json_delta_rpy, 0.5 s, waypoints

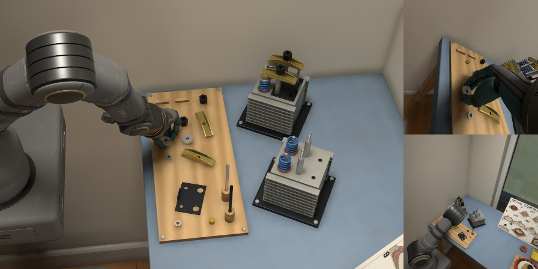R 382 154 13, 0 0 -100, 64 77 0, 19, tips 13 24 104, 20 54 106, 5 56 105. Base. Camera 355 -720 1071, 8 64 -77, 99 -12 0

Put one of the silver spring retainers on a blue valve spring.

{"arm": {"position": {"x": 6.5, "y": -3.8, "z": 15.2}, "rotation": {"roll": 0.0, "pitch": 0.0, "yaw": -1.0}, "grip": 0.04, "thumb": {"thumb_x": 0.0, "thumb_y": 8.0, "thumb_z": -2.0}, "index": {"index_x": -1.0, "index_y": -5.0, "index_z": -2.0}, "middle": {"middle_x": -0.3, "middle_y": -4.3, "middle_z": -2.0}}, "base": {"forward": 0.0, "left": 0.1, "turn_left": 0.0}}
